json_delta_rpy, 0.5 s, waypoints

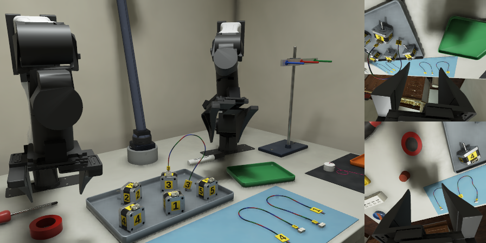R 399 -297 127, -1 -3 -100, 4 100 -3, 75. L 277 133 127, 39 -19 -90, 28 96 -8, 69. Camera 939 -328 366, -87 44 -23, 45 89 -1

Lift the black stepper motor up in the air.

{"left": {"position": {"x": -92.6, "y": -110.6, "z": -18.8}, "rotation": {"roll": -3.1, "pitch": -13.1, "yaw": -9.1}, "grip": 0.88}}
